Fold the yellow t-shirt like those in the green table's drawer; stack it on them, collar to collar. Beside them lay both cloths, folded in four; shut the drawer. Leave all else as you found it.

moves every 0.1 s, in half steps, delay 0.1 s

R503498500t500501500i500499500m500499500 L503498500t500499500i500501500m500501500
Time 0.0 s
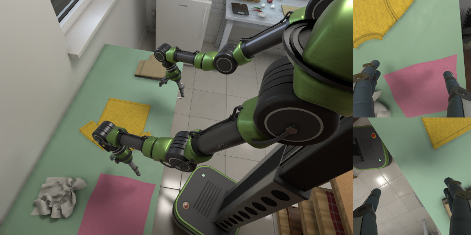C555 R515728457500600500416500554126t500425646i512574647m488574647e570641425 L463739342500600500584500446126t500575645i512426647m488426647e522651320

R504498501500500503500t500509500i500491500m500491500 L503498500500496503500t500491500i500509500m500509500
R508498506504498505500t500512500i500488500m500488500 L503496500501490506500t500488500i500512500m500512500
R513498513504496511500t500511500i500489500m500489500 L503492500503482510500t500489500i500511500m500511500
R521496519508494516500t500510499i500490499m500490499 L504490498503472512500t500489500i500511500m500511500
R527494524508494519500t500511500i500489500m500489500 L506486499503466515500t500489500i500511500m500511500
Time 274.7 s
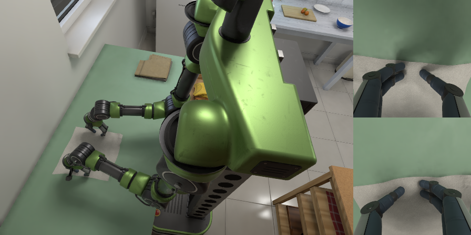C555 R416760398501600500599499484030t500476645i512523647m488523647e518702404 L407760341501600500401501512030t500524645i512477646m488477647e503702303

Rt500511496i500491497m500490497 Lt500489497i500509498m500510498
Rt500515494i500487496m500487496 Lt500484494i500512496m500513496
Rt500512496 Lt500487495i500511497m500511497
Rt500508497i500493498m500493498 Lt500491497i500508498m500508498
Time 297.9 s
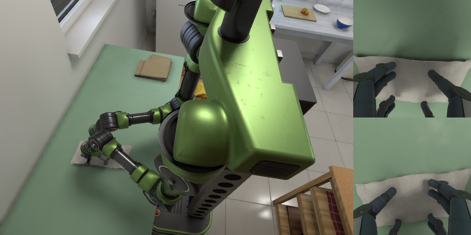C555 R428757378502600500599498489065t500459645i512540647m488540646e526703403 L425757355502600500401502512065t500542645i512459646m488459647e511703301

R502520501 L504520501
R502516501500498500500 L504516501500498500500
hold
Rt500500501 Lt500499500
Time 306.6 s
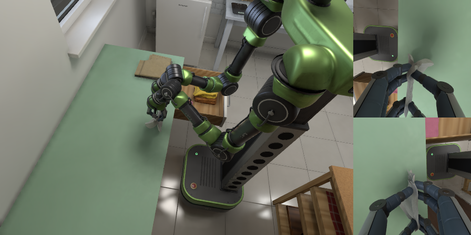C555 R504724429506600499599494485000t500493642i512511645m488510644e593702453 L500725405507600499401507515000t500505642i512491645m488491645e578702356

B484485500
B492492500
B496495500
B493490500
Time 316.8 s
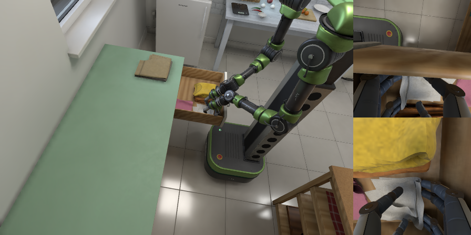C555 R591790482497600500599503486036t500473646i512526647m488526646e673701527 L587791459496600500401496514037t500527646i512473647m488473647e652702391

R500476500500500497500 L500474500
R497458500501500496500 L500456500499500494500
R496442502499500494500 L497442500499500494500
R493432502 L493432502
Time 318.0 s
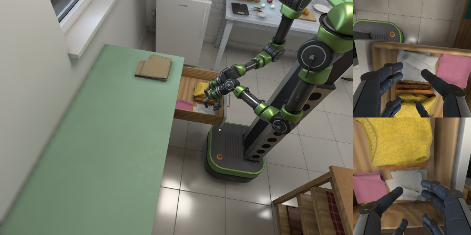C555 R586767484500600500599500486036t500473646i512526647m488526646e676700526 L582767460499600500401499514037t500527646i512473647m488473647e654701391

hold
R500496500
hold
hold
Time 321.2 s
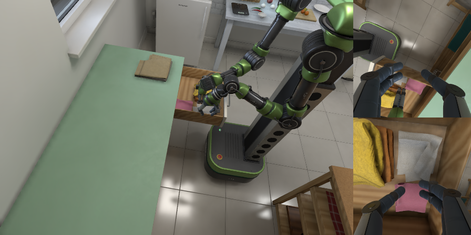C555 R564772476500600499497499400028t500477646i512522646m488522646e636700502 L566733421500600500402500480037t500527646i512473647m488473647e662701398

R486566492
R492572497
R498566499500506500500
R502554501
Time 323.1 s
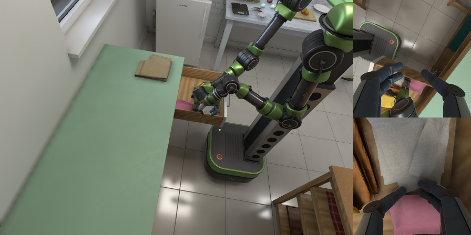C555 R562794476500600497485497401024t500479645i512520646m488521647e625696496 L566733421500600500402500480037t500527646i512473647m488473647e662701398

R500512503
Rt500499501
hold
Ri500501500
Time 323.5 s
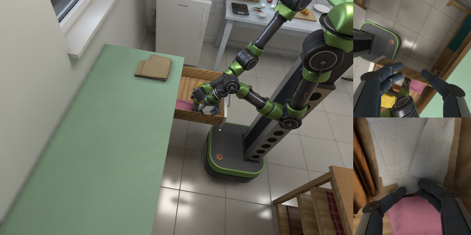C555 R561795476500600497485497401024t500480644i512520646m488521647e624695496 L566733421500600500402500480037t500527646i512473647m488473647e662701398

Rt500498502
hold
Rt500497502i500501501
hold
Rt500502500i500498500m500498500
R501508498t500508498i500493498m500493498
Rt500515494i500488496m500487496
R501508496t500519491i500485494m500484494
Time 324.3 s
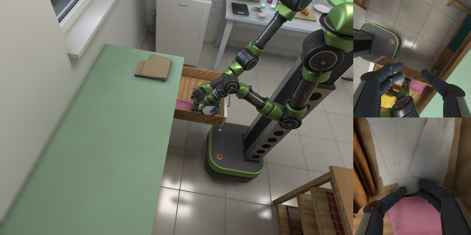C555 R561795476500600498485498401017t500484644i512518646m488517646e623695496 L566733421500600500402500480037t500527646i512473647m488473647e662701398

R504504495t500515493i500487495m500487495
R502500494t500509497i500491498
R502498494m500493499
Rt500507498m500493498
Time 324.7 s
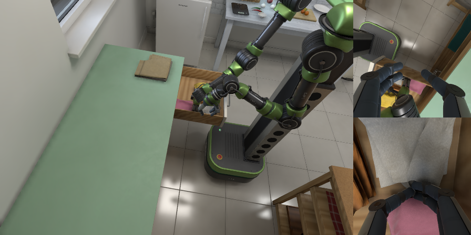C555 R561796475500600497485497401000t500496639i512507642m488508642e623695495 L566733421500600500402500480037t500527646i512473647m488473647e662701398

R501500496t500508497i500493498m500492498
R501500496t500509496i500492497m500491496
R499500494m500491497
R502502494t500510496i500492497
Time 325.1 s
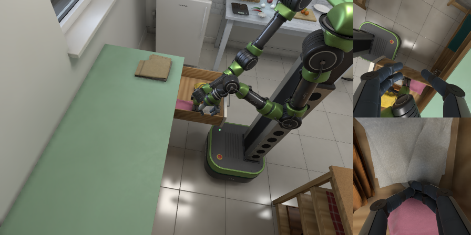C555 R561796474500600497485497401000t500496640i512507643m488507643e623694495 L566733421500600500402500480037t500527646i512473647m488473647e662701398

R501500496
Rm500491496
R501502498i500491496m500490496
Rt500511495
Ri500490496
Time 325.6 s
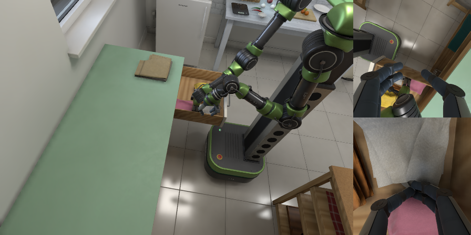C555 R561796474500600497485497401000t500496641i512507644m488507644e622694494 L566733421500600500402500480037t500527646i512473647m488473647e662701398

R503502500
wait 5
R503494500
R503482500
R506466499m500489495
R506452499500498500500
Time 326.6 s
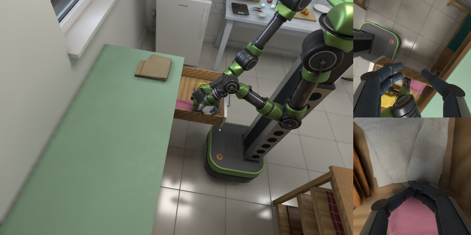C555 R561794473500600497485497401000t500496641i512507644m488507644e624695495 L566733421500600500402500480037t500527646i512473647m488473647e662701398

R511448499500494500500t500511494
R514448498502488501500
R517450498503484500500
R520454497504482501500
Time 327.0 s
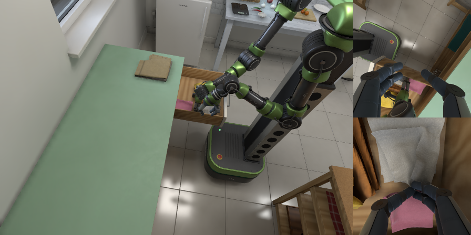C555 R563786473500600497490497401000t500496641i512507644m488507644e630698498 L566733421500600500402500480037t500527646i512473647m488473647e662701398

R521458499504482498500
R522464497503482500500
R518472499503486500500
R514480498503488500500
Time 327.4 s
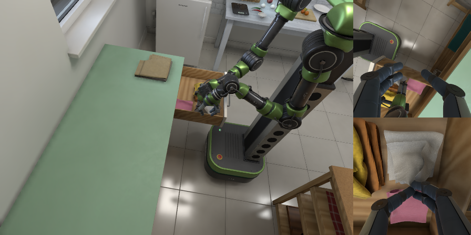C555 R566780473500600499500499400000t500496641i512507644m488507644e635700500 L566733421500600500402500480037t500527646i512473647m488473647e662701398

R510488500
hold
hold
hold
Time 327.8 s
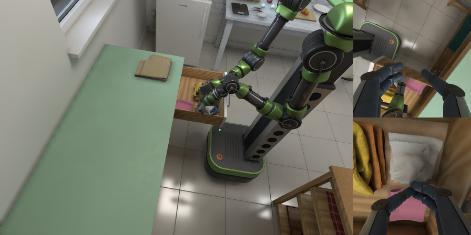C555 R567778473500600500503500400000t500496641i512507644m488507644e637700501 L566733421500600500402500480037t500527646i512473647m488473647e662701398

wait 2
R506492499499494502500
R510482500499488502500
R516470499500478500500
R521460499500472500500
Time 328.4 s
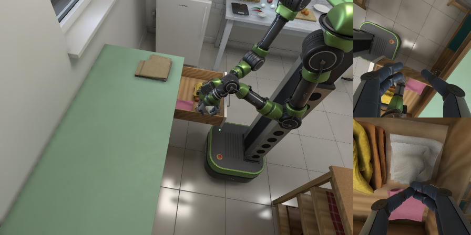C555 R568776472500600500508500400000t500496641i512507644m488507644e639701502 L566733421500600500402500480037t500527646i512473647m488473647e662701398

R522454497500466500500
R524452498500464500500
R524450498500462500500
R524450498500462500500
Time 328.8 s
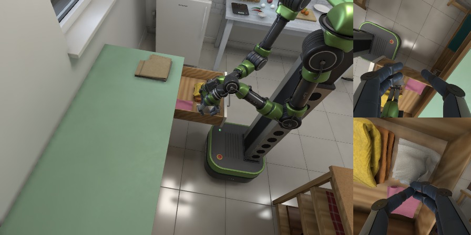C555 R571769472500600500527500404000t500496641i512507644m488507644e645702506 L566733421500600500402500480037t500527646i512473647m488473647e662701398

R524450498500462500500
R521450499500464500500
R518450499502464501500
R516448499502464501500
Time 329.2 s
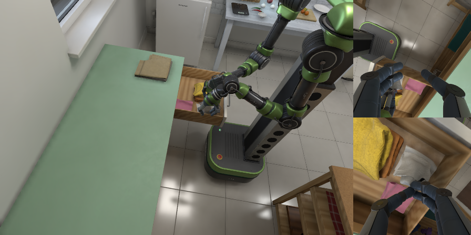C555 R574761472500600500546500411000t500496641i512507644m488507644e650703509 L566733421500600500402500480037t500527646i512473647m488473647e662701398

R514448498503464502500
R511448499504464505500
R511448499505464506500
R508448499507464508500
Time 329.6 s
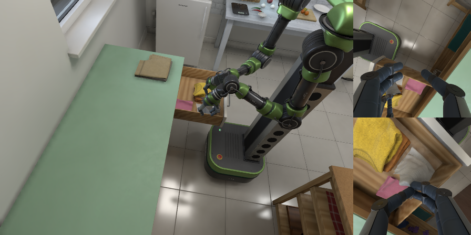C555 R576753471498600502563503422000t500496641i512507644m488507644e654703512 L566733421500600500402500480037t500527646i512473647m488473647e662701398

R508448499507464508500
R508446499507464508500
R508446499505464506500
R507444500505464506500
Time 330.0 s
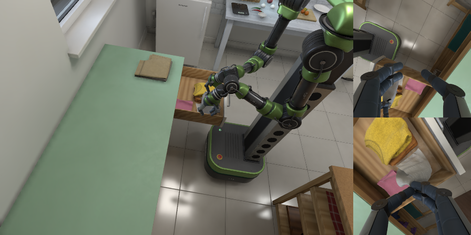C555 R577744471493600505577508437000t500496641i512507644m488507644e658703515 L566733421500600500402500480037t500527646i512473647m488473647e662701398

R507444500505464506500
R506442499507464508500
R504436501507466510500
R502428501506468515500
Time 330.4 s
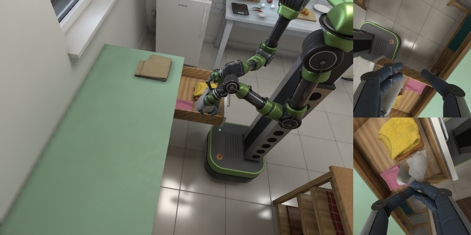C555 R578735471488599506587513453000t500496641i512507644m488507644e660703517 L566733421500600500402500480037t500527646i512473647m488473647e662701398

R497416500508472519500
R494410501509474522500
R492404501509476525500
R489400501506476525500
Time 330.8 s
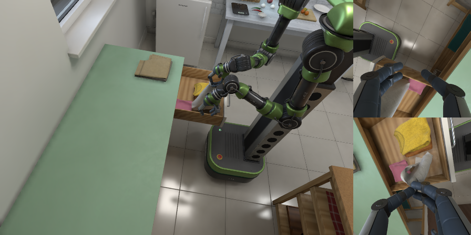C555 R577722471476597508591525468000t500496641i512507644m488507644e662703519 L566733421500600500402500480037t500527646i512473647m488473647e662701398

R488400503508476526500
R485400503509476525500
R478404506509480525500
R470408507506486525500
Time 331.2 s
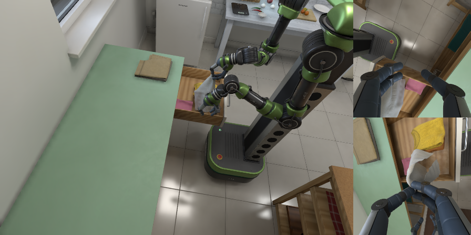C555 R574706472462592508590538481000t500496641i512507644m488507644e662703519 L566733421500600500402500480037t500527646i512473647m488473647e662701398

R463414509505492524500
R456418511503494522500
R450418512503496522500
R447418513505496524500
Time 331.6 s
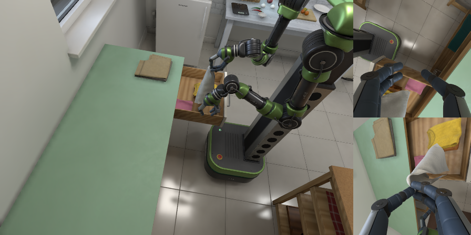C555 R566692473451587508586550486000t500496641i512507644m488507644e658703516 L566733421500600500402500480037t500527646i512473647m488473647e662701398

R445420513505498524500
R443422515505498524500
R441424515504498521500
R439428516503498520500
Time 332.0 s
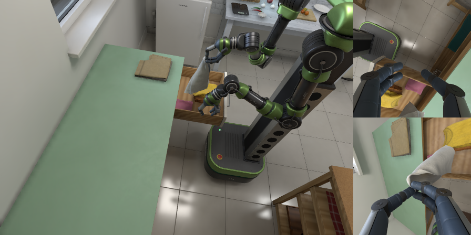C555 R557680475441580509579560488000t500497641i512507644m488507644e653703510 L566733421500600500402500480037t500527646i512473647m488473647e662701398

R437430520502500517500
R436432521502500517500
R439438521502500514500
R445444519502500514500
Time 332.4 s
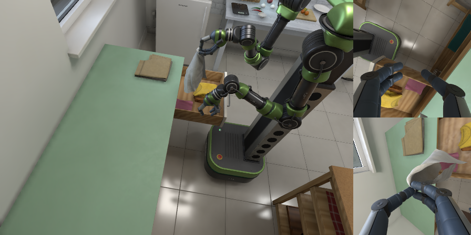C555 R546669478434574510574567489000t500497641i512507644m488507644e644702505 L566733421500600500402500480037t500527646i512473647m488473647e662701398

R456456514
R469466511501500508500
R482478507
hold
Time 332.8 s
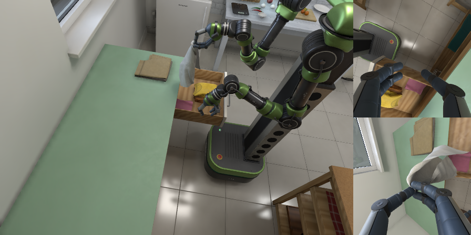C555 R540663480431571510570570490000t500497641i512507644m488507644e639701503 L566733421500600500402500480037t500527646i512473647m488473647e662701398

hold
R502498501
hold
hold
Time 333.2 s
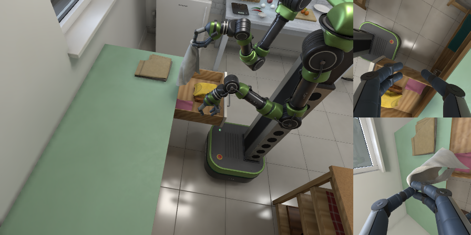C555 R539662480430571510570571490000t500497641i512507644m488507644e638700503 L566733421500600500402500480037t500527646i512473647m488473647e662701398

hold
hold
hold
hold
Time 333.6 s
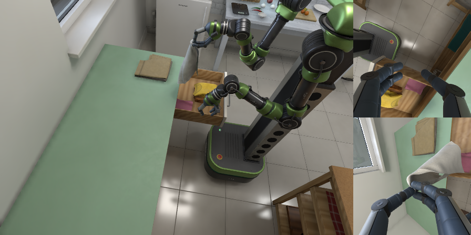C555 R539662480430571510570571490000t500497641i512507644m488507644e638700503 L566733421500600500402500480037t500527646i512473647m488473647e662701398

hold
hold
hold
hold
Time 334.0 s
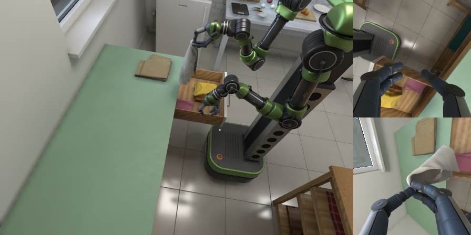C555 R539662480430571510570571490000t500497641i512507644m488507644e638701503 L566733421500600500402500480037t500527646i512473647m488473647e662701398

hold
hold
hold
hold
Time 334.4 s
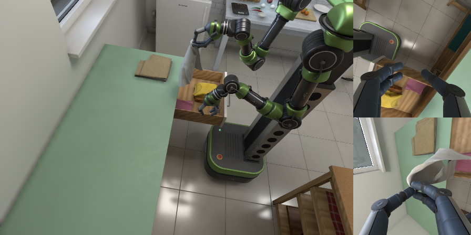C555 R539662480430571510570571490000t500497641i512507644m488507644e638701503 L566733421500600500402500480037t500527646i512473647m488473647e662701398

hold
hold
hold
hold
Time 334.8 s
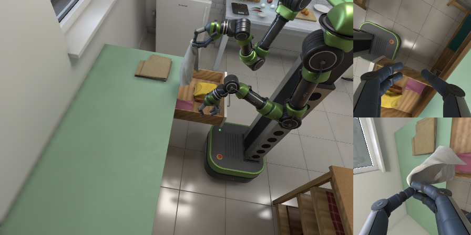C555 R539662480430571510570571490000t500497641i512507644m488507644e638701503 L566733421500600500402500480037t500527646i512473647m488473647e662701398

hold
hold
hold
hold
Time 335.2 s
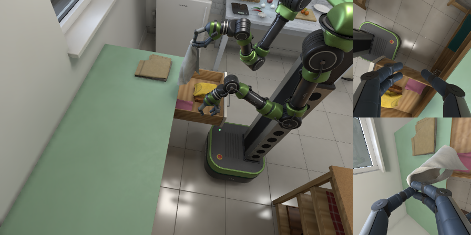C555 R539662480430571510570571490000t500497641i512507644m488507644e638701503 L566733421500600500402500480037t500527646i512473647m488473647e662701398

hold
hold
hold
hold
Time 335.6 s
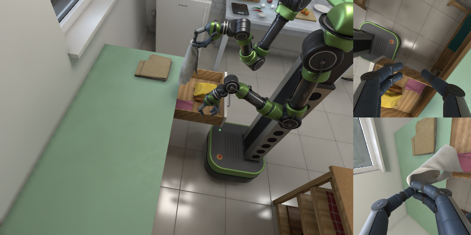C555 R539662480430571510570571490000t500497641i512507644m488507644e638701503 L566733421500600500402500480037t500527646i512473647m488473647e662701398

hold
hold
hold
hold
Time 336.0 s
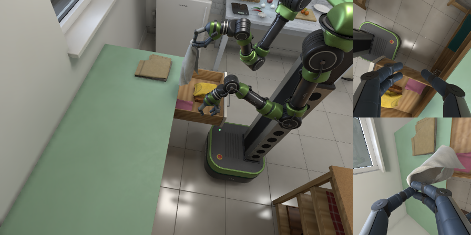C555 R539662480430571510570571490000t500497641i512507644m488507644e638701503 L566733421500600500402500480037t500527646i512473647m488473647e662701398

hold
hold
hold
hold
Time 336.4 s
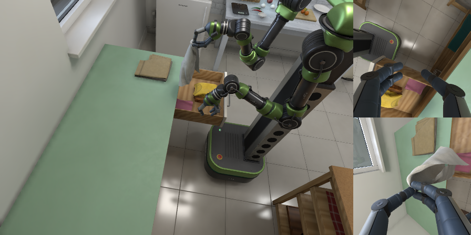C555 R539662480430571510570571490000t500497641i512507644m488507644e638701503 L566733421500600500402500480037t500527646i512473647m488473647e662701398

hold
hold
hold
hold
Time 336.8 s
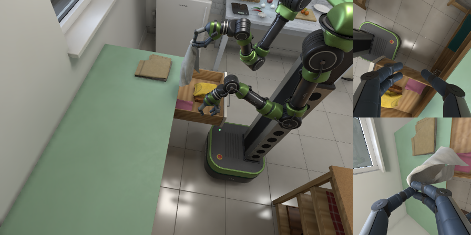C555 R539662480430571510570571490000t500497641i512507644m488507644e638701503 L566733421500600500402500480037t500527646i512473647m488473647e662701398

hold
hold
hold
hold
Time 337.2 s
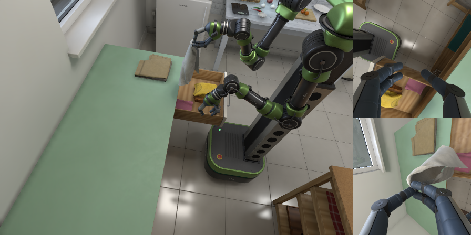C555 R539662480430571510570571490000t500497641i512507644m488507644e638701503 L566733421500600500402500480037t500527646i512473647m488473647e662701398

hold
hold
hold
hold
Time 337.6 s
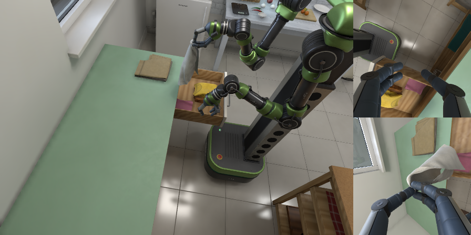C555 R539662480430571510570571490000t500497641i512507644m488507644e638701503 L566733421500600500402500480037t500527646i512473647m488473647e662701398

B501501500
B504506500
B510515500
B518526499
L496502492501500498500 B525536499
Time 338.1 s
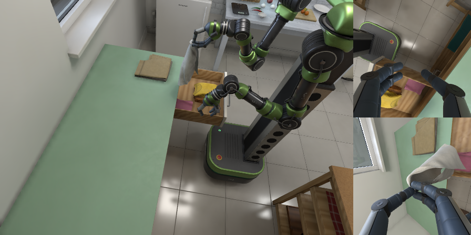C555 R537662478430571510570571490000t500497641i512507644m488507644e634701498 L563733419499600500402499480037t500527646i512473647m488473647e658701394

L495504491 B530544499
B534551499
B537555499
B539556499
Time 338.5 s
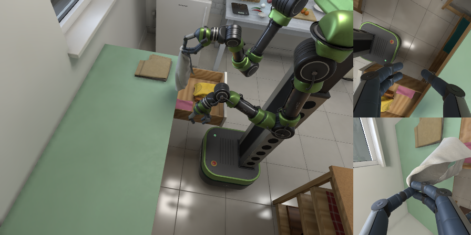C555 R521662461430571510570571490000t500497641i512507644m488507644e618700480 L547733401500600500402500480037t500527646i512473647m488473647e641701376

B538555499
B536552498
B533548499
B528541499
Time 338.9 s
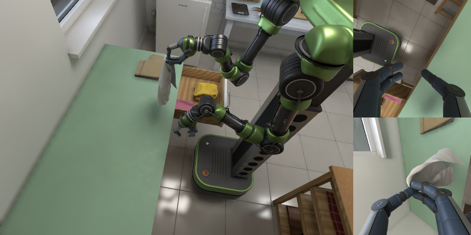C555 R502662441430571511570571489000t500497641i512507644m488507644e600701461 L528734381500600500402500481037t500527646i512473647m488473647e623701356

B523533499
B516523499
B509513500
B504506500
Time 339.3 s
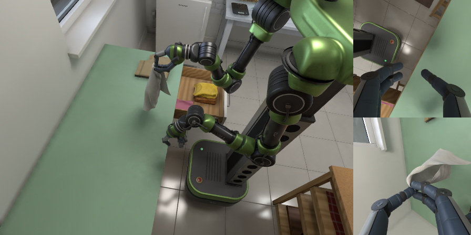C555 R492662429430571511570570489000t500497641i512507644m488507644e592701451 L518734370500600500402500481037t500527646i512473647m488473647e614701347

B506507500
B513514500
B521524500
B528532500
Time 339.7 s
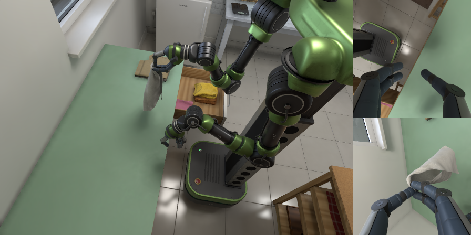C555 R490662428430570511570571489000t500497641i512507644m488507644e586701447 L516733368499600500402499481037t500527646i512473647m488473647e609701342

B533539501
B538544501
B542548501
B545551500
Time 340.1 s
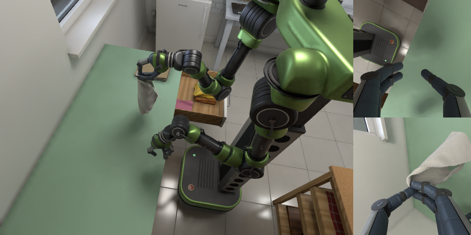C555 R472662412430571511570571489000t500497641i512507644m488507644e568700431 L498733352500600500402500480037t500527646i512473647m488473647e591701327

B546553500
L500500500 B547553500
B546553501
B544551501
